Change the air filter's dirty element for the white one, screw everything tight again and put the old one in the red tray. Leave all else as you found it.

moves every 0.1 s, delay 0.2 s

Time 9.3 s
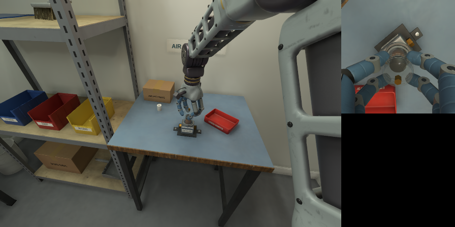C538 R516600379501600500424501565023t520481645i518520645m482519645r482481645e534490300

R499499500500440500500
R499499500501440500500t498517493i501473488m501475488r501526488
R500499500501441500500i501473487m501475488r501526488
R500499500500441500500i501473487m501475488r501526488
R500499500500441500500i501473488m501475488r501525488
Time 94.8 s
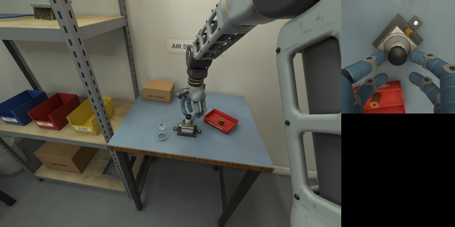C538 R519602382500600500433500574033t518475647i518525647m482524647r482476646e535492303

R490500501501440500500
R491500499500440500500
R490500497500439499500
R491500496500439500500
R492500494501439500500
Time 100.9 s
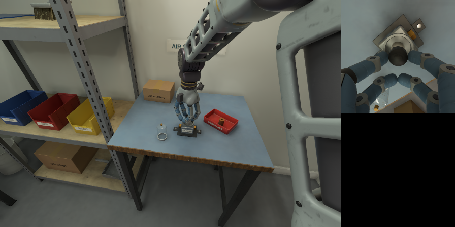C538 R513603376500600500574500433026t518480648i518522647m482507644r482491643e532489299

R509500497500447500500t500499500i500502500m500512503r500490503
R509500500500446500500i500498500m500507501r500494502
R508500501500446500500m500504501
R508500503500447500500r500498500
R508500504500447499500
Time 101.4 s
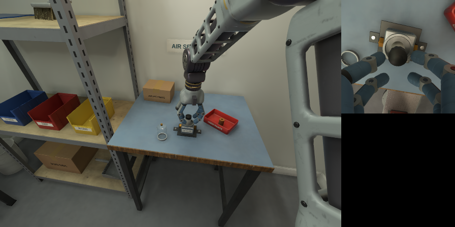C538 R517603374499600500599501517035t518475647i518526647m482523646r482477646e534488298

R507500506501447500500r500499500
R506500507501446500500
R504500507500447500500
R502500507500450499500
R501500505500467500500
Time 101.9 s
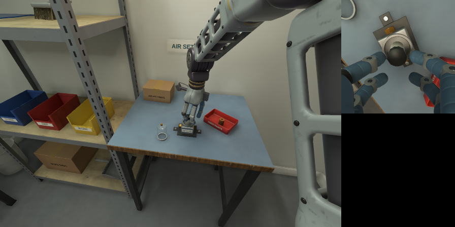C538 R520603377500600500545500589033t518475647i518524647m482524647r482476646e536489299

hold
R500500500500498500500
hold
hold
R500500500500501500500t500504500i500496500m500496500r500503500
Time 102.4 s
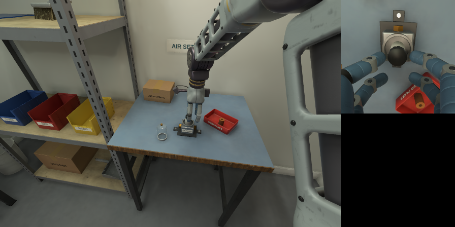C538 R520603379500600500509500600033t518475647i518524647m482524647r482476646e536490301

R500500500500502500500t500507500i500493500m500493500r500507500
R500500499500503500500t500510500i500490500m500490500r500510500
R500500499500505500500t500501500i500498500m500498500r500502500
R499500499500509500500t500505497i500493497m500494497r500506497
R499500498500514500500t501511494i500483492m500486493r500513493
R499500496500524500500t501517493i500476489m500479490r500520491
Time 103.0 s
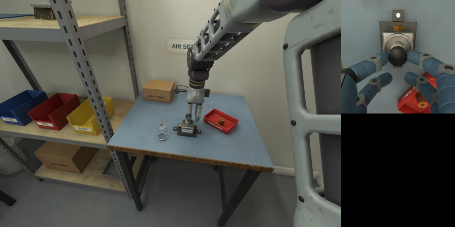C538 R520602378500600500513500599023t518481648i518520648m482517647r482483647e536490300

R498500495500535500500
R496499494500547500500t500517494i500476490m500489496r500511496
R494499493500555501500
R493499494500559501500
R492499496500558500500t500517493i500475489m500490495
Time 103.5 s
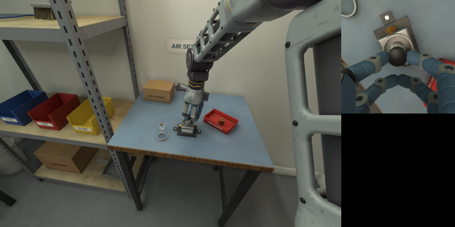C538 R520603376500600500558500581020t519482646i518518646m482505641r482494641e535489299

R492499498500549500500
R493499499500539500500
R495499500500533501500
R495500501500532500500
R495499501500532500500
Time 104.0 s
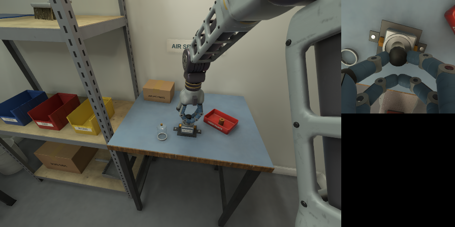C538 R516603374500600500600500506020t518482646i518518646m482505642r482494642e534488298

R495499502500532500500
R495499502500532501500
R496500503500530500500
R497500502500519500500
R499499501500508500500
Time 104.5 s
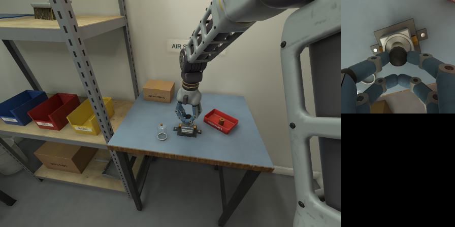C538 R514603375500600500590500457020t518482646i518518646m482505642r482494642e533489298

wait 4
Rt500509497i500487496m500495498r500505498
Rt500501500i500499500m500499500r500501500
Rt500499500i500501500m500501500r500499500
hold
Rt500499499i500500499m500501499r500499499
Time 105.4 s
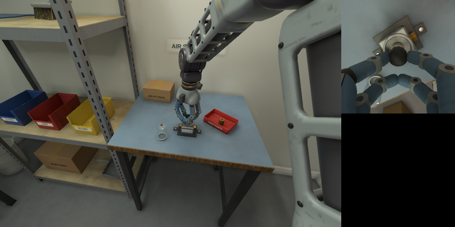C538 R513603375500600500578500438022t518481647i518519647m482506642r482493642e533489299

Rm500501500r500499500
Rt500495500i500504500m500505501r500495501
Rt500492500i500509500m500515503r500486503
Rt501489500i500512500m500520503r500481503
Rt501489500i500512500m500521503r500480503
Rt500490500i500510500m500518502r500483502
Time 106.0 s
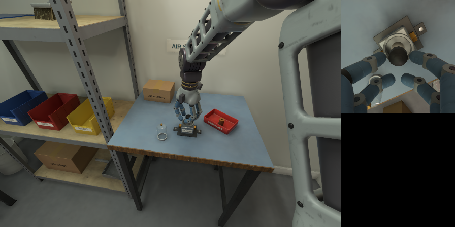C538 R513602376500600500578500438036t518474646i518526647m482515644r482484644e533489299

Ri500505500
Rt500497500r500493500
Rm500503500r500497500
R500495500500496500500
R500485500500489500500
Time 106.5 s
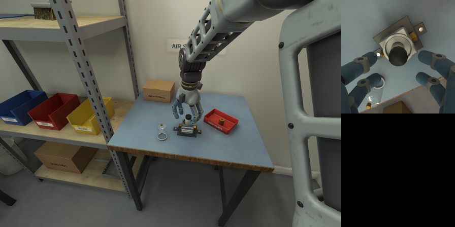C538 R513603375500600500578500438058t518463646i518537647m482536647r482464646e533489299

R497477499500476500500
R491475497500460500500
R483481496500449500500
R477489494500444500500
R474496492500443500500
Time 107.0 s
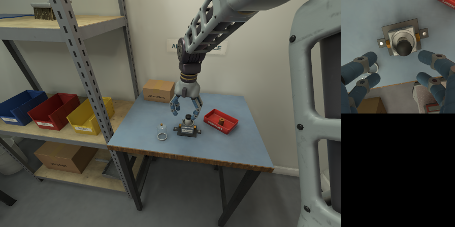C538 R511594375500600500597500474058t519463646i518537647m482537647r482464646e533487295

R473498492501444500500
R472500492501444500500
R472500492500444500500
R472502492500444500500
R473504492500444500500
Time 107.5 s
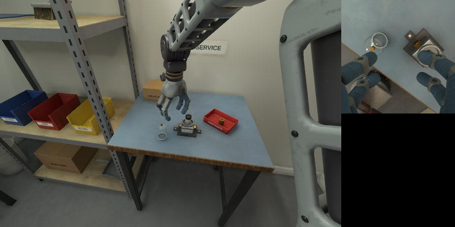C538 R498592371500600500575500566058t519463646i518537647m482537647r482464646e528486293

R478509493500448500500
R485513496500456500500
R493513498500470500500
R497507499500485501500
hold
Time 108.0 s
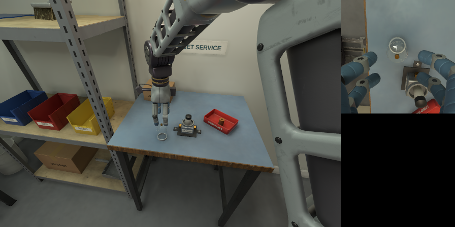C538 R487595368501600500504500600058t519463646i518537647m482537647r482464646e522488293

hold
hold
R501508500t500501500i500498500m500498500r500502500
R501516500t500505500i500495500m500495500r500505500
R501525499
R500527499t500505500i500495500m500495500r500505500
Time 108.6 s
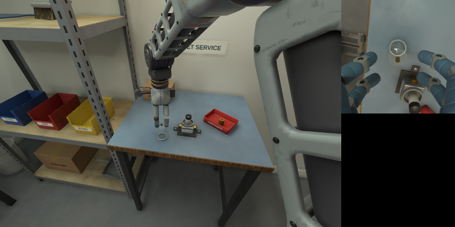C538 R487598367500600500491500600058t519463646i518536647m482537647r482464646e522488294

R500525499500500499500t500501500r500502500
R500518499t500507499i500489498m500489498r500511498
R500512499t500502500i500499500m500499500r500501500
R500508499t500506499i500492498m500492498r500508498
R500504500t500498501i500504501m500504501r500496501
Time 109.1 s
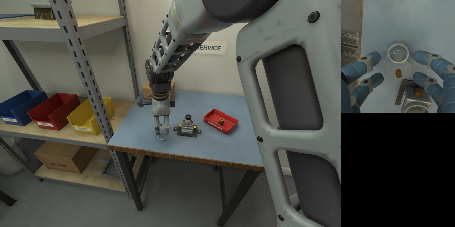C538 R487609367501600500491500600047t519468646i518531647m482531647r482469646e520492298

hold
hold
Rt500499500
hold
Rt500504500i500496500m500496500r500504500
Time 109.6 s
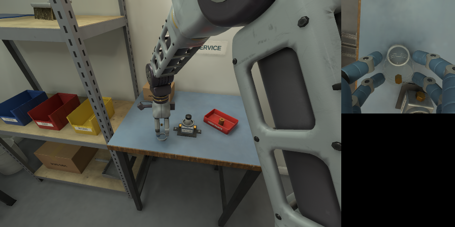C538 R487612367501600500491500600043t519470647i518529647m482529647r482471646e519493299

Rt500507500i500493500m500493500r500507500
Rt500510500i500489500m500490500r500510500
Rt500511500i500488500m500489500r500511500
Rt500504498i500493498m500494498r500506498
Rt500510496i500484494m500486495r500514495
Rt500515493i500477489m500479490r500521490
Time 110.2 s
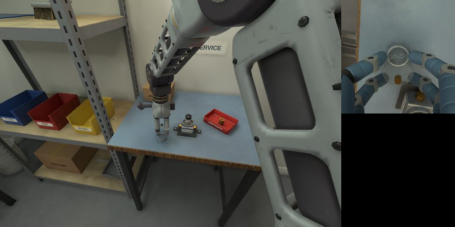C538 R487612367501600500491500600028t519478647i518522647m482521647r482478647e519493299

Ri500479491m500481492r500520492
R500497500
R500492500
R500483500500490500500
R500474500500473500500
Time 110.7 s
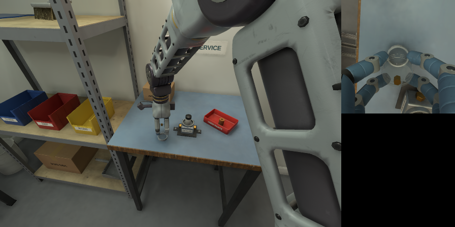C538 R487611367501600500491500600024t519480646i518520646m482519645r482480645e519493299

R500467500500457500500
R500464500500448500500t499515494i500479491m500481492r500521491
R500463500500444500500t499517493i500476489m500478491r500524490
R501464500500443500500t499519492i500473487m500475489r500527488
R504466502500444500500t499520491i500471486m500474488r500528487
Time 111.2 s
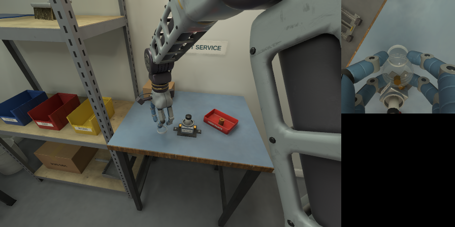C538 R487598367500600500443500582024t519480646i518520646m482519645r482480645e522488294

R510467505500445500500i500472487
R518473508500446500500
R526480510500448500500
R530487512500449500500
R533493513500450500500
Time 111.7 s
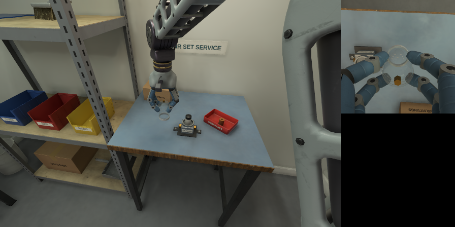C538 R491582368500600500400500500023t519480645i518520645m482518645r482481645e526484289

R534498514501450500500
R534501514501450499500
R532505513501449499500
R529512512501449499500
R522520509500454500500
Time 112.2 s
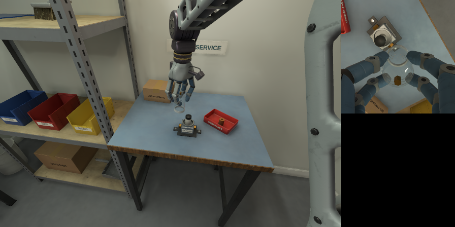C538 R507578375500600500436500423023t519480645i518520645m482518645r482481645e532484290

R511527505500465500500
R504529501500478500500
R500526500
R500522500501497500500t499513495i501480492m501482493r501519492
R500519500m501483494r501518493
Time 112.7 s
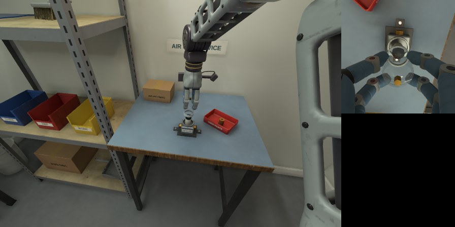C538 R516588379500600499499499400023t519480645i518520645m482518645r482481645e535487296

R500513499
R500506500
hold
hold
R500500500
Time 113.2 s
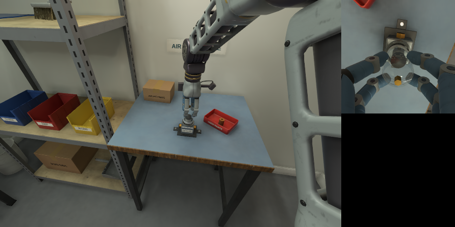C538 R516597379500600500502500400024t519480645i518520646m482519645r482481645e534489298

R500501500
R500503500
R500505500
R500506500
R500506500
R500506500
R500505500
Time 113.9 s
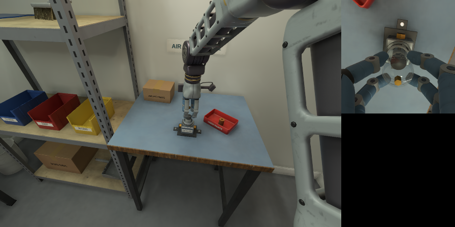C538 R516598379500600500501500400024t519480645i518520646m482519645r482481645e534489299

Ri501478491m501481492r501520492
R500500500t499516494i501475489m501477490r501523490
Ri501475489m501478490r501523490
Rr501523490
Ri501476490m501478491r501523490
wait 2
R500500501500509500500t499513495i501480492m501483493r501518492
R500500501500519500500i501480492m501483493
R500500501500532500500i501480492m501483493
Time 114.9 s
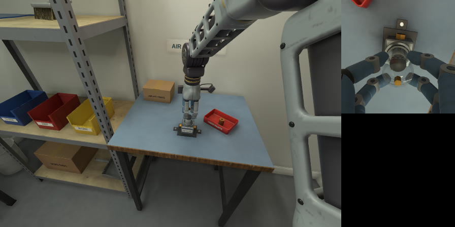C538 R516599379500600500501500400024t519480645i518520645m482519645r482481645e534490300

R500500501500542500500t500515494i501477490m501479491r501521491
R500501500499551500500t500517493i501474488m501476489r501524489
R500500500499556500500t500519492i501471487m501473488r501527488
R500500500500559500500t499519492i501471487m501473488
R500500500500560500500m501474488r501527487
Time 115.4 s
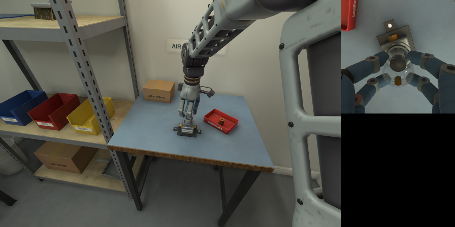C538 R516600379500600500455500411024t519480645i518520645m482519645r482481645e534490300

R500500500500560501500i501471486m501474488r501527487
R501500500500560501500
R500500500500560501500
R500500500499559500500
R500500500499559500500
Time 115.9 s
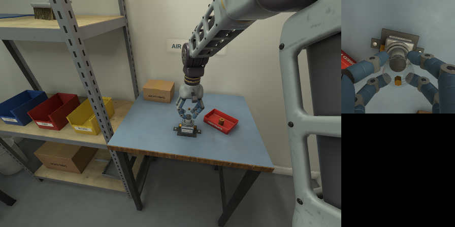C538 R516600379500600500400500492023t519480645i518520645m482518645r482481645e534490300

R500500500500560500500
R500500500500560501500
R500500500500560501500
R500500500500559501500
R499500500500559500500
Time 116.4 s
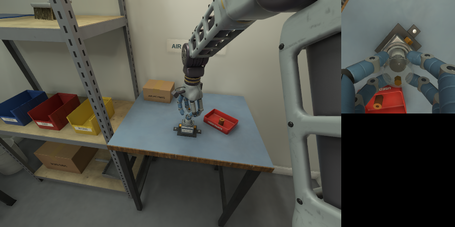C538 R516600379500600500451500587023t519480645i518520645m482518645r482481645e534490300

R499500500500560500500
R499500500500560500500
R499500500500560501500
R499500501500559501500
R500500501500560500500
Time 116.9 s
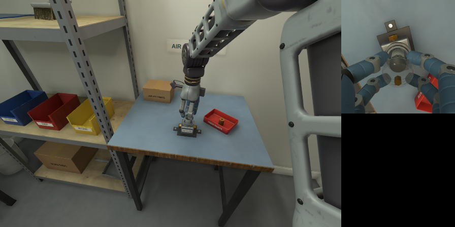C538 R516600379500600500550500587023t519480645i518520645m482518645r482481645e534490300

R499500501500560500500
R499500501500560501500i501471487m501474489r501527488
R499500501500559501500i501471487m501474489r501527488
R500500501500559500500i501471487m501474489r501527488
R500500501500560500500i501471486m501474488r501527487
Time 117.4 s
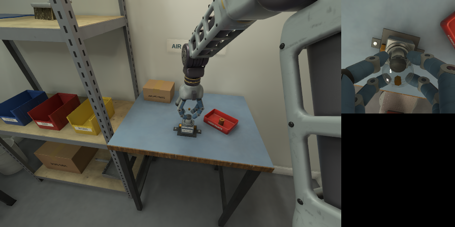C538 R516600379500600500600500501023t519480645i518520645m482519645r482481645e534490300

R500500501500560500500i501471487m501474488r501527488
R500500501500556501500i501471487m501474488r501527488
R500500501500536501500i501471487m501474488r501527488
R500500501500515500500i501471486m501474488r501527487
R500500501500503500500i501471486m501474488r501527487
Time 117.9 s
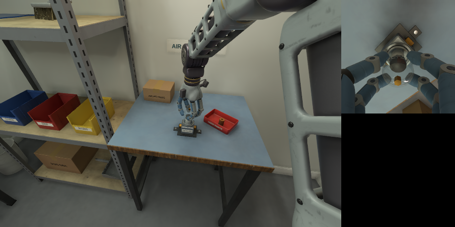C538 R516600379500600500554500416023t519480645i518520645m482519645r482481645e534490300

Ri501471486m501474488r501527487
Ri501471487m501474488r501527488
Rt499510497i501485495m501486495r501514495
R500500501500498500500t500501500i500499500m500499500r500501500
R500500501500497500500t500499500i500501500m500501500r500499500
R500501501500496500500
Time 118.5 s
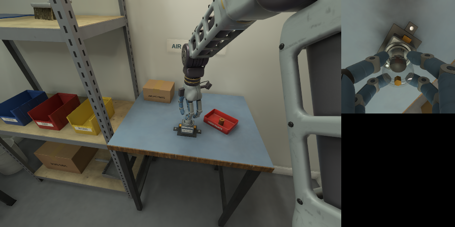C538 R516600379500600500542500409024t519480645i518520645m482519645r482481645e534490300

R501501500500493500500t500499500
R501501500500490500500t500499500i500500499m500500499r500499500
R500500500500483500500t500495500i500503500m500503500r500496500
R500501501500474500500i500503500m500504500r500496500
R500500501500462500500t500496500i500503500m500504500
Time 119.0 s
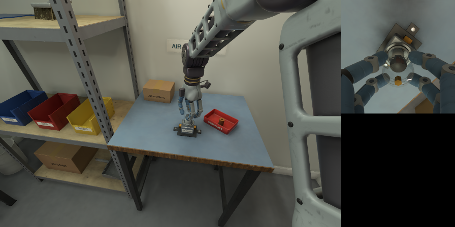C538 R516600379500600500548500412028t519479646i518523646m482521645r482479645e534490300

R501500500501451500500t499500500i500501500r500499500
R500500499501443500500t500501500m500501500
R500500499501440500500
R500500500500439499500t500499501i500501501m500501501r500499501
R500500500500439499500t500498501m500502501r500498501
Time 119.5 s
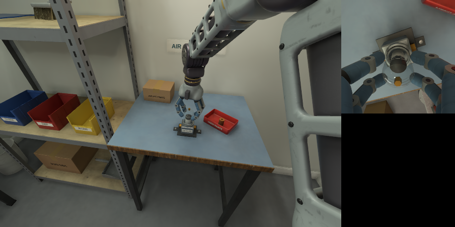C538 R516600379500600500594500465035t519475646i518526646m482525645r482475646e534490300

R500500501500439500500i500502501r500498501
R500500500500439500500r500498500
R500500500501440500500t500499500
R500500500501440500500r500499500
R500500500500439500500
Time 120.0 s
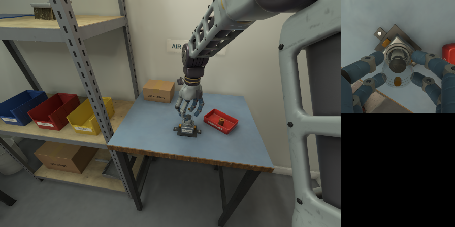C538 R516600379500600500576500565038t519473646i518527647m482527646r482473647e534490300

R500500500500439500500
R500500500500439500500m500501500
R500500500500440500500
R500500500500439499500
R500500500501439500500
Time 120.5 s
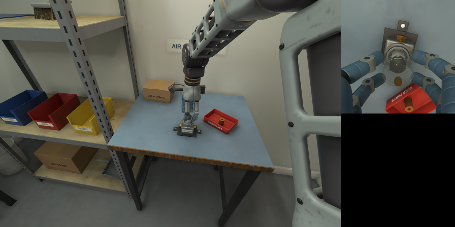C538 R516600379500600500481500598039t519472646i518528647m482527646r482472646e534490300

R500500500501439500500
R500500500500440500500
R500500500500440499500
R500500500500439500500
R500500500500439500500
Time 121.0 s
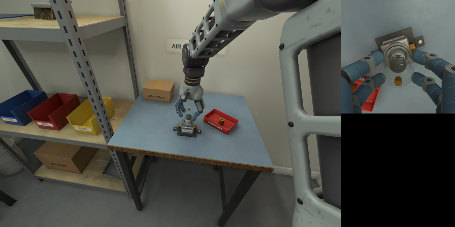C538 R516600379500600500405500532039t519472646i518528647m482528646r482472646e534490300

R500500500501439500500
R500500500501439500500
R500500500501439500500
R500500501500440499500
R500500500500440499500
